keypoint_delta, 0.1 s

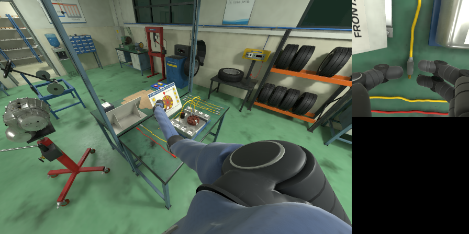R -161 881 940, -4 100 -1, 76 2 -65, 25, tips 0 -24 158, 15 23 160, -15 23 160. Base. Head -40 39. Camera 1734, 0 64 77, 100 0 0

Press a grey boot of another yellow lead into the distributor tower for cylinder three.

R498517496503499498496499504t500500500i500500500m500500500 B500500500 E501500
